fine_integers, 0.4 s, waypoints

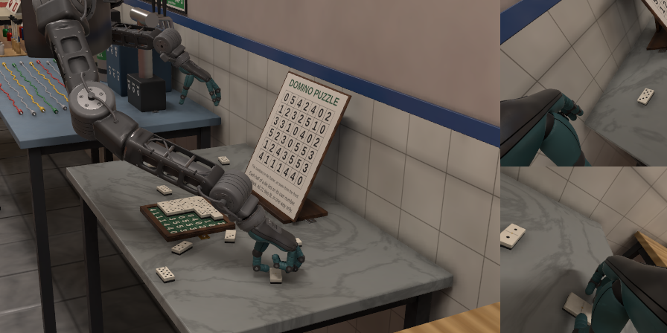R 579 -560 12, -2 -1 -100, 100 5 -2, 19, tips 17 23 107, 17 71 108, 6 43 74, -10 40 66. L 295 352 155, 0 0 -100, -100 0 0, 96, tips 15 12 123, 21 -106 124, 4 -106 125, -13 -107 122. Camera 586 -1941 755, -5 94 -34, 100 6 2
57894,-56011,1174,-21585,-22731,266,1856,1669,2328,10651,1696,7061,10800,642,4308,7409,-986,4047,6569,29532,35213,15464,22210,-22217,1,9600,1504,1198,12309,2111,-10565,12424,398,-10619,12530,-1256,-10689,12155

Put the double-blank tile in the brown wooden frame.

57801,-55967,78,-21541,-22743,227,1861,1623,2369,10645,1649,7113,10793,643,4309,7419,-988,4046,6522,29517,35222,15468,22207,-22221,2,9600,1504,1198,12309,2111,-10565,12424,398,-10619,12530,-1256,-10689,12155
